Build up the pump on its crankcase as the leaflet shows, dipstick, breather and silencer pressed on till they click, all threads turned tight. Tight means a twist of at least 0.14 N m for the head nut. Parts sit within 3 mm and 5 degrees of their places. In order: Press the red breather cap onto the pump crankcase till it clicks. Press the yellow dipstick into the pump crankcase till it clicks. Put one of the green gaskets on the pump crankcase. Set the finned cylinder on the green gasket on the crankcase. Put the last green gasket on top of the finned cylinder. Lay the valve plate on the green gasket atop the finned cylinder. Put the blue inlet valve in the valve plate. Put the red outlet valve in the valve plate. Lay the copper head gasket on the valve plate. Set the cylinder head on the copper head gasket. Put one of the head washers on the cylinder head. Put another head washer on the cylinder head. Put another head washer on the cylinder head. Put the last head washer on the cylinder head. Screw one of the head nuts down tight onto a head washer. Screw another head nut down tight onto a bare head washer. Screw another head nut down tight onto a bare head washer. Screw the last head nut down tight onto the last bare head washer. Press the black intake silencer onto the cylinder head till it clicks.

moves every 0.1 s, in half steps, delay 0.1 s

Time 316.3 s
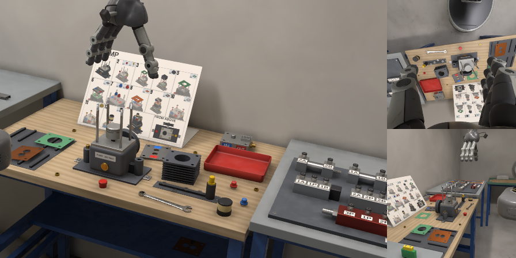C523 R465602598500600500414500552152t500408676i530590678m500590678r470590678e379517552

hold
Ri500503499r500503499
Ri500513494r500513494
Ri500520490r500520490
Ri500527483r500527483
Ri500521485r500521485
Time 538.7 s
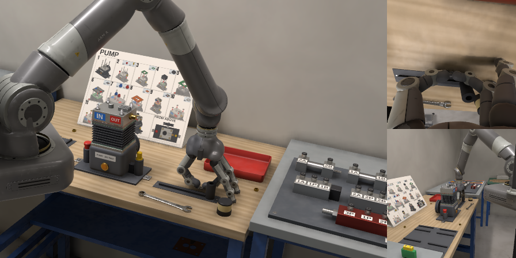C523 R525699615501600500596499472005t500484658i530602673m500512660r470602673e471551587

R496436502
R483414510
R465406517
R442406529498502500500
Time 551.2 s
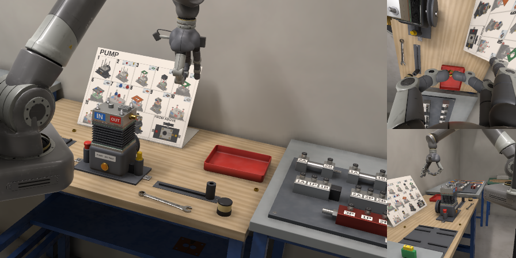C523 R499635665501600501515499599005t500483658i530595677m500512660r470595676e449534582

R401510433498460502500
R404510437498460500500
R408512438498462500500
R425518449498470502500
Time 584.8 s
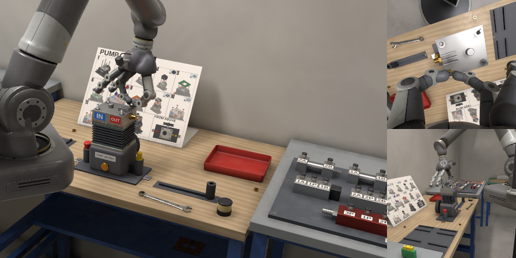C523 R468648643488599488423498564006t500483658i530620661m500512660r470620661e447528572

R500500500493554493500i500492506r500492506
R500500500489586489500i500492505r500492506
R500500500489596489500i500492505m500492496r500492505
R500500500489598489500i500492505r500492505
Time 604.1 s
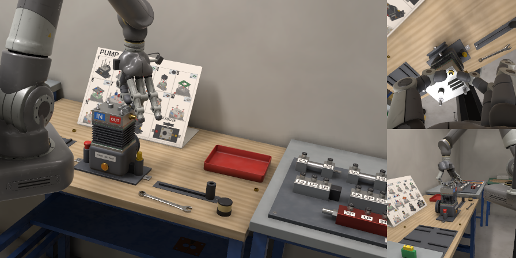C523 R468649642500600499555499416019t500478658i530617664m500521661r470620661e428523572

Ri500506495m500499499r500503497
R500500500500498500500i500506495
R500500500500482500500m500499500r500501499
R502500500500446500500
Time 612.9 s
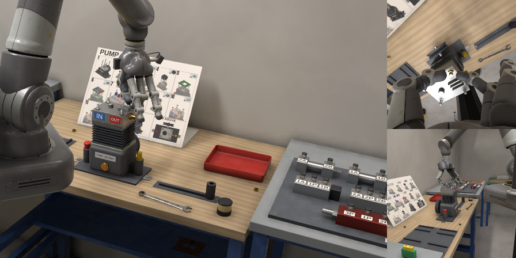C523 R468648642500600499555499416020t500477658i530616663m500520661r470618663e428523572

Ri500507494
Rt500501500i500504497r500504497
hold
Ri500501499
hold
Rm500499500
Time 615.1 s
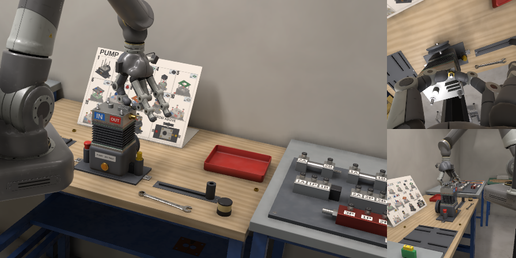C523 R468650643500600500574500432011t500482657i530624657m500515660r470625657e429524572

Rt500503500m500501500
Rt500504497i500498502m500490494r500499501
Rt500512492i500494505m500477485r500496504
Rt500519487i500493506m500467475r500492507
R500500498500504500500t500520487i500492506m500467475r500491507
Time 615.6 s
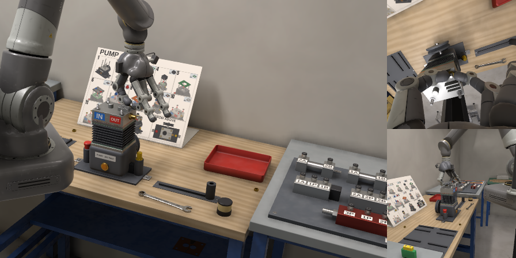C523 R468650642500600499573499432009t500483657i530621660m500515659r470622659e429524572

R500498498500514500500t500521486i500492506m500465474r500492506
R500496500500522500500i500492506r500492506
R500494500500526500500i500492505r500492505
R500494500500526500500t500522485i500492505r500492505
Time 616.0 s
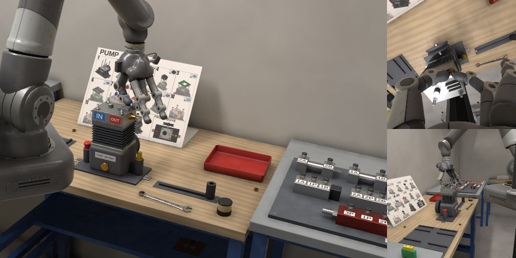C523 R468650642500600499565499424007t500483658i530611667m500514661r470612668e429523572

R500494500500526500500i500492505
R500494500500522500500i500492505m500466472r500494503
R500496500500512500500i500492504r500494503
hold
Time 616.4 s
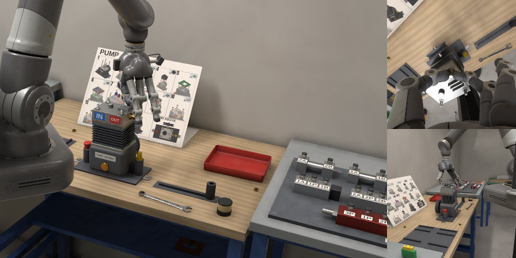C523 R468649642500600499551499414007t500483658i530601673m500513661r470603673e428523572

Ri500496502r500495503
Ri500497501r500495502
hold
hold
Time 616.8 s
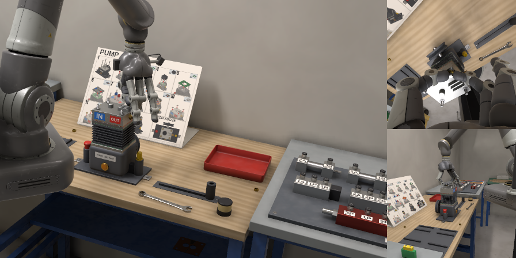C523 R468649642500600499551499414007t500483658i530595676m500513661r470595676e428523572

Rr500499500
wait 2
Rt500513492m500477485
Rt500502499m500495498
Rt500499500m500501500
Rt500497500m500503500
Rt500496500m500505500
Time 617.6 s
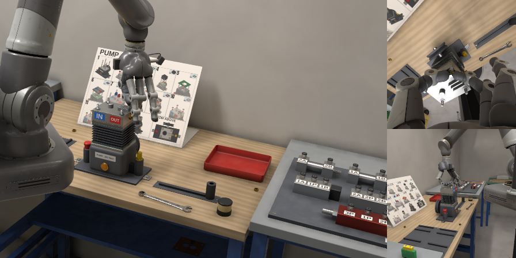C523 R468649642500600499551499414008t500482658i530595676m500514661r470595676e428523572

Rt500494500i500505497m500507500r500506497
Rt500496500i500517491m500505499r500515492
Rt500498500i500520488r500517491
Ri500516490r500516490
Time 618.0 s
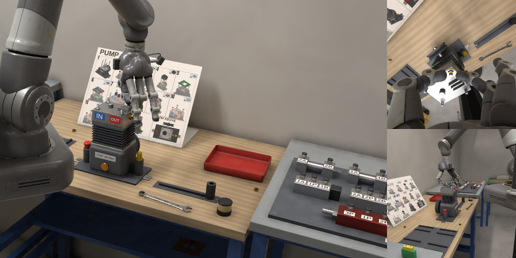C523 R468649642500600499551499414019t500478658i530609668m500520660r470608669e428523572

Ri500512491r500514490
Ri500509494r500512491
Ri500507495
Ri500504497
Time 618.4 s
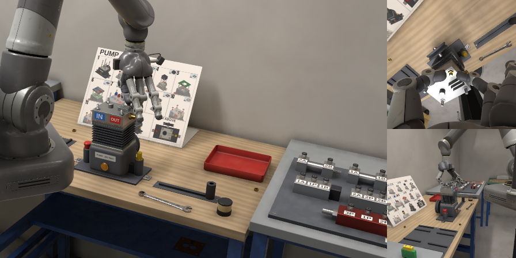C523 R468649642500600499551499414020t500477658i530624658m500520660r470624658e428523572

Rr500501499
hold
R500492500
R500478500r500502498
R496464502500496500500
R491452509500484500500
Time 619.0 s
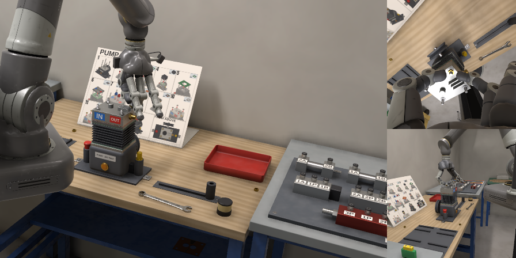C523 R468646642500600499551499414020t500477658i530624657m500520660r470623659e427523570

R484454520500466500500
R473472533500442500500
R464496542500424500500
R458510548500414500500
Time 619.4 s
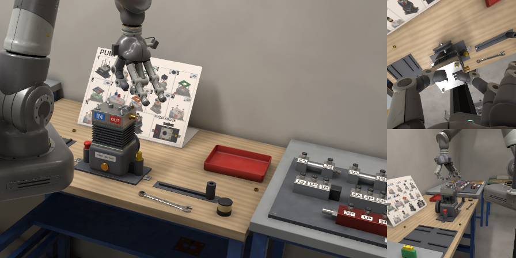C523 R463638648501600500577499436020t500477658i530624657m500520660r470623659e426522570

R456520550500412500500
R454526550500410500500
R455532552500408500500
R454538550500408500500
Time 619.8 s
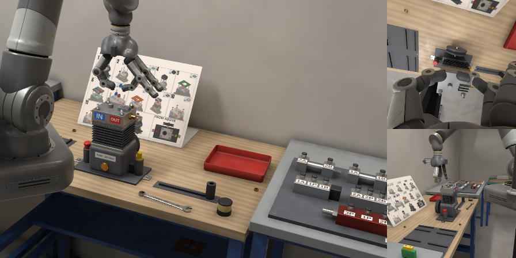C523 R453643659501600500600499499020t500477658i530624657m500520660r470623659e428526578

R456544550500410502500
R456544550502410502500
R456544550502408500500
R454544550502408500500
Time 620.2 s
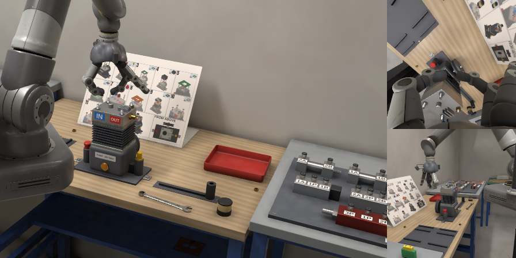C523 R443652670501600500577500564020t500477658i530624657m500520660r470623659e432531588

R454544550500410500500
R456546550500410500500
R456544550502410502500
R456544550502408502500
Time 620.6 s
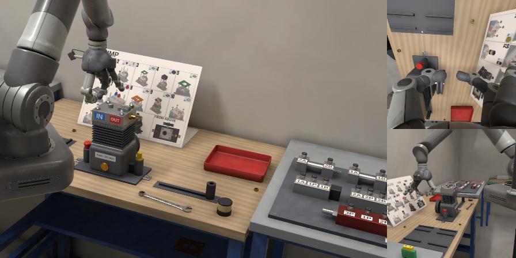C523 R433662681501600500517500598020t500477658i530624657m500520660r470623659e436540600

R456546550502408500500
R457550552502410500500
R457554552500410500500
R456562550500408500500
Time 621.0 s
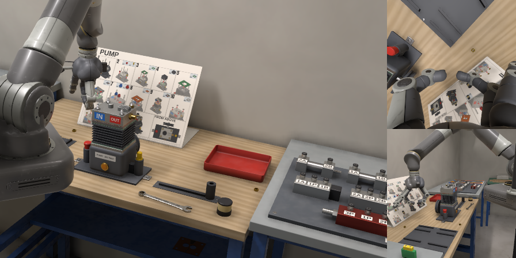C523 R423673693500600500450500586020t500477658i530624657m500520660r470623659e438552612

R456566548502410500500
R458566546502418500500
R467556539502430500500
R476540526502452502500
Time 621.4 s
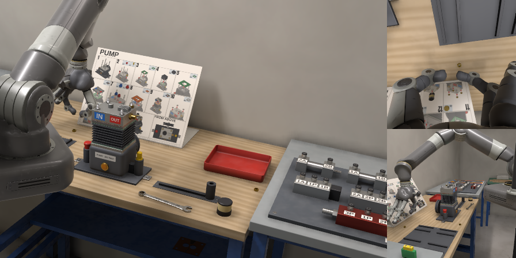C523 R414687703500600499407500538020t500477658i530624657m500520660r470623659e438568623

R487522515502472502500
R495508507502488500500
hold
hold
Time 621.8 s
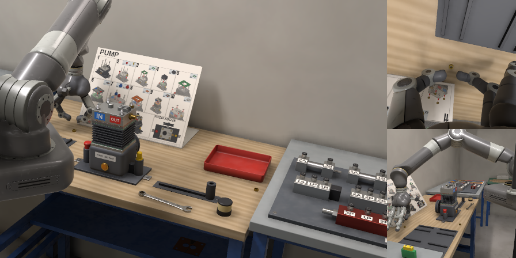C523 R411692706499600500402500520020t500477658i530624657m500520660r470623659e437571625

hold
hold
hold
hold
R500510500500502500500
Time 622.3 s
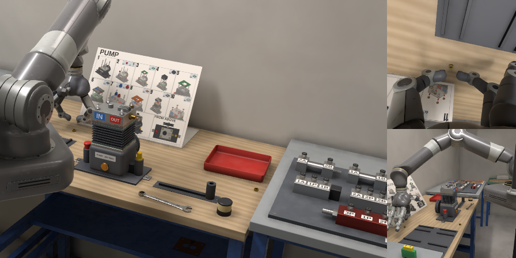C523 R411692706500600500402500520020t500477658i530624657m500520660r470623659e437571625

R500524502500504500500
R500538502500506500500
R502542504500506500500
R500532502
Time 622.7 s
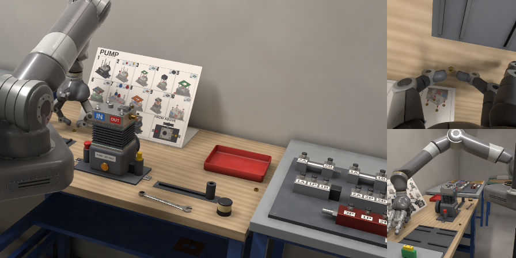C523 R411699706500600500403500524020t500477658i530624657m500520660r470623659e437576628

R500516500
R500506498
hold
hold
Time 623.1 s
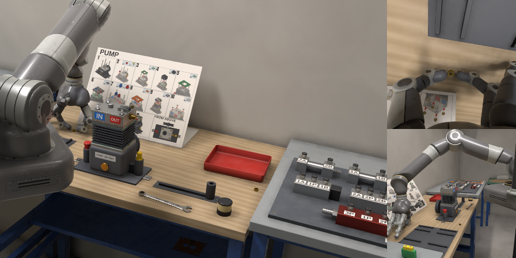C523 R411701707500600500403500524020t500477658i530624657m500520660r470623659e437577628

hold
Rt500504500m500496500r500502498
Rt500505500m500495500
Rt500505500m500495500
Rt500504500m500495500
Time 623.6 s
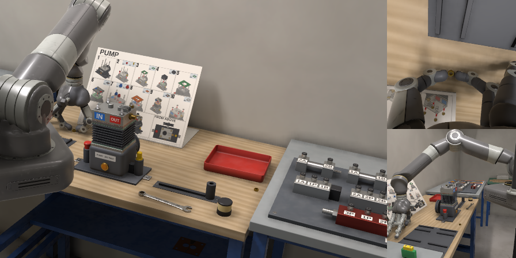C523 R411701707499600500403500524011t500481658i530624657m500516660r470622659e437577628

Rt500503500m500495500
Rt500503500m500495500
Rt500504500m500495500
Rt500501499m500498499r500502498
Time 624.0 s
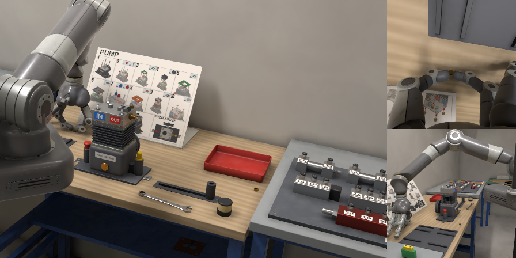C523 R411701707499600500403500524006t500484659i530624657m500512661r470622659e437577628

Rt500502497i500497502m500495496r500499500
Ri500495504r500497502
Rt500505498i500493506m500493497r500496503
Rt500505498i500492506m500493497r500497502
